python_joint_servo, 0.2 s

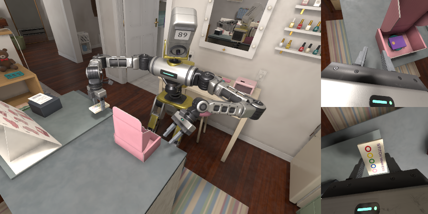R joints 88 55 -77 101 -89 101 -126, 449 -262 90, 1 0 -100, 14 99 0, 59. L joints 74 73 -69 129 -112 56 30, 463 203 116, 62 -36 -69, -50 -86 0, 40. Torso joints 373. Base. Camera 941 389 670, -71 -37 -60, -50 86 7
right.servo_j([1.536, 0.952, -1.352, 1.763, -1.558, 1.755, -2.195])
right.gripper.move(0.059)
left.servo_j([1.289, 1.271, -1.201, 2.248, -1.947, 0.978, 0.527])
left.gripper.move(0.040)
torso.move(0.373)
base.move(0.000, 0.000, 0.000)

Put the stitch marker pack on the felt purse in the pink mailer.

right.servo_j([1.541, 0.798, -1.349, 1.807, -1.548, 1.766, -2.014])
right.gripper.move(0.057)
left.servo_j([1.288, 1.272, -1.201, 2.249, -1.947, 0.976, 0.526])
